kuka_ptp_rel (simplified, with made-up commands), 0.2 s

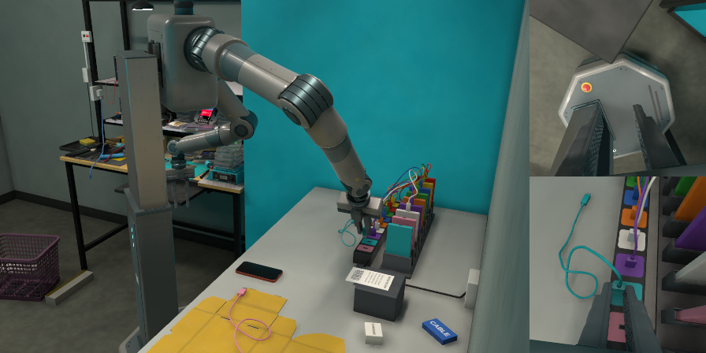R joints 50 79 -101 98 105 -11 -44, 469 -490 904, 42 35 -83, 64 -77 0, 16. L joints 40 -11 143 112 152 81 124, 85 328 736, -4 -23 -97, 99 -16 0, 40. Torso joints 938. Base. Camera -392 -1644 1605, 38 86 -35, 91 -41 0

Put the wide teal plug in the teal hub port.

R: PTP_REL {A1 -0.82, A2 -0.31, A3 1.47, A4 -1.39, A5 3.23, A6 -1.01, A7 -3.36}
R: GRIP(0.0)
